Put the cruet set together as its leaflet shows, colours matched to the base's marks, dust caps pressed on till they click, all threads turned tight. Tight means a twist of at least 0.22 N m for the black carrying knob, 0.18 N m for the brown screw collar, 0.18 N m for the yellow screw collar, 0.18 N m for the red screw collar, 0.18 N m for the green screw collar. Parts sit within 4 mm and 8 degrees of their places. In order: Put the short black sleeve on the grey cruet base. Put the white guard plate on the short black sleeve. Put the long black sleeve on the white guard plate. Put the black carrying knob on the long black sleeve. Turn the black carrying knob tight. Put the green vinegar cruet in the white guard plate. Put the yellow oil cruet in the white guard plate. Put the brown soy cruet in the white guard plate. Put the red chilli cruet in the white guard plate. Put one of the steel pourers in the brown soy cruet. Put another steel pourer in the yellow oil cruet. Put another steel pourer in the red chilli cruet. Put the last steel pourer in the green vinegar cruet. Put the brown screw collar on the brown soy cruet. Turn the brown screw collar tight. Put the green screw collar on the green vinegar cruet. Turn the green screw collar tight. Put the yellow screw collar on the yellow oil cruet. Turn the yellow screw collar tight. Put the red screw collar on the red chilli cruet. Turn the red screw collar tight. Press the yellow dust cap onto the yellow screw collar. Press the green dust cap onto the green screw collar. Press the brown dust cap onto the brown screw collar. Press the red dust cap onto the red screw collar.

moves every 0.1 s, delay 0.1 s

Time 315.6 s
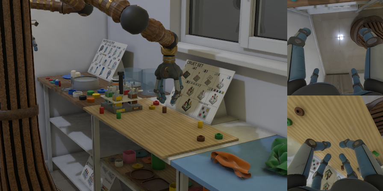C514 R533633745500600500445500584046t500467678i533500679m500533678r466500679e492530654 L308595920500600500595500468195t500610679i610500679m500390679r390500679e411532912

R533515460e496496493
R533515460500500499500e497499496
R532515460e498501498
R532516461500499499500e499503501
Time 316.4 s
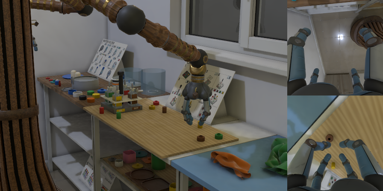C514 R562648710499600501444499583046t500467678i533500679m500533678r466500679e490531652 L308595920500600500595500468195t500610679i610500679m500390679r390500679e411532912

R504515494
R499509500
R498504501
hold
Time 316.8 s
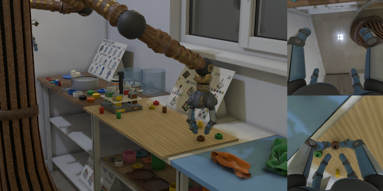C514 R566655706499600501444499583046t500467678i533500679m500533678r466500679e490535655 L309595920500600500595500468195t500610679i610500679m500390679r390500679e411532912

hold
hold
hold
hold
R498499502
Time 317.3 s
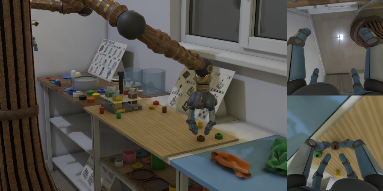C514 R566656706500600500444500583046t500467678i533500679m500533678r466500679e490535655 L308595920500600500595500468195t500610679i610500679m500390679r390500679e411532912

hold
R499499501500499500500
hold
hold
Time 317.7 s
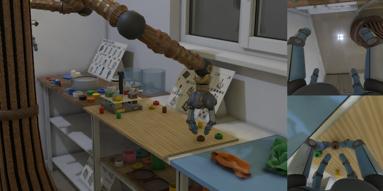C514 R566656706500600500443500582046t500467678i533500679m500533678r466500679e490535655 L308595920500600500595500468195t500610679i610500679m500390679r390500679e411532912

R499507499
R499515499
R498518500e504509511
R498517501
